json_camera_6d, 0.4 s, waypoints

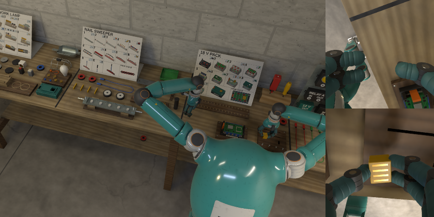R 609 155 1781, -5 65 76, 100 9 -1, 19, tips 0 -18 144, 12 18 147, -12 19 146. L 163 18 1723, -6 64 76, 57 -60 56, 33, tips 0 26 129, 12 -24 131, -12 -24 131. Base. Camera 1485, 6 -65 -76
{"right": {"position": [0.609, 0.155, 1.781], "rotation": [0.071, -0.757, 0.649, 0.996, 0.087, -0.006], "gripper": 0.019, "thumb": [0.000, -0.018, 0.144], "index": [0.012, 0.018, 0.147], "middle": [-0.012, 0.019, 0.146]}, "left": {"position": [0.163, 0.018, 1.723], "rotation": [-0.818, -0.469, 0.333, 0.572, -0.604, 0.555], "gripper": 0.033, "thumb": [0.000, 0.026, 0.129], "index": [0.012, -0.024, 0.131], "middle": [-0.012, -0.024, 0.131]}, "base": [0.000, 0.000, 0.000]}

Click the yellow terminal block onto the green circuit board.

{"right": {"position": [0.498, 0.116, 1.784], "rotation": [0.183, -0.746, 0.641, 0.982, 0.161, -0.093], "gripper": 0.004, "thumb": [0.000, 0.018, 0.123], "index": [0.012, -0.013, 0.132], "middle": [-0.012, -0.011, 0.132]}, "left": {"position": [0.163, 0.018, 1.723], "rotation": [-0.818, -0.468, 0.334, 0.572, -0.604, 0.555], "gripper": 0.034, "thumb": [0.000, 0.026, 0.129], "index": [0.012, -0.024, 0.131], "middle": [-0.012, -0.024, 0.131]}, "base": [0.000, 0.000, 0.000]}
